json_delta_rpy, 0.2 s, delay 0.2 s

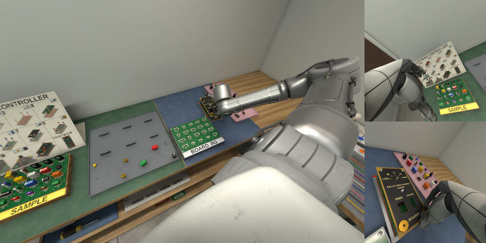R 424 -616 58, 0 0 -100, 19 -98 0, 4, tips 17 36 123, 19 64 123, 7 48 68, -11 47 60. L 580 344 417, 0 0 -100, -100 0 0, 104, tips 9 10 133, 25 -112 135, 6 -113 135, -11 -113 131. Base. Head -39 48. Camera 116 -51 640, 51 -42 -75, -63 -77 0

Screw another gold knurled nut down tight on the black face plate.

{"right": {"position": {"x": 0.4, "y": -0.5, "z": -0.1}, "rotation": {"roll": 0.0, "pitch": 0.0, "yaw": -1.3}, "grip": 0.00}}
